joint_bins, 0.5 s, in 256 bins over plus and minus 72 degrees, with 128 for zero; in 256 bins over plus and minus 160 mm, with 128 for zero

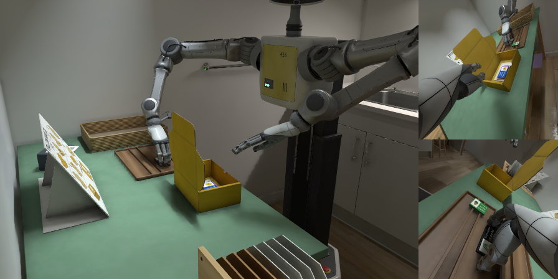R joints 78 59 -123 91 -13 24 73, 564 -210 821, 0 0 -100, 9 100 0, 93, tips 10 -4 133, 25 106 135, 7 105 135, -11 106 131. L joints 45 110 -84 143 42 -11 32, 422 345 978, 8 -6 -99, -70 70 -10, 40, tips 30 -104 101, 29 -155 105, 5 -166 110, -19 -156 105. Torso joints 755. Base. Camera 1070 1127 1396, -46 -83 -33, -88 48 0

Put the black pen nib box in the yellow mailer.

128 128 128 128 128 128 128 193 130 136 128 128 122 128 128 124 128 128 122 128 128 128 128 128 128 128 128 97 128 128 128 128 128 128 128 128 128 128 128 128 128 128 128 128
